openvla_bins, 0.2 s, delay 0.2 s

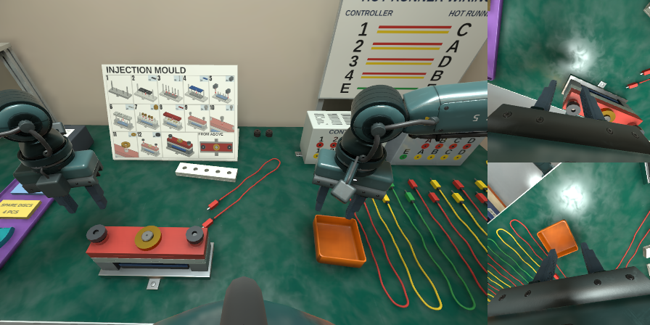R 177 88 449, 0 73 68, -94 -23 24, 46. L -322 85 472, -1 73 68, 98 -13 14, 46. Base. Head 0 43. Camera 527, 0 -73 -68

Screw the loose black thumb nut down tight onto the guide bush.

167 127 134 126 128 127 107 128 128 128 128 128 128 108 128 128 128 128 128
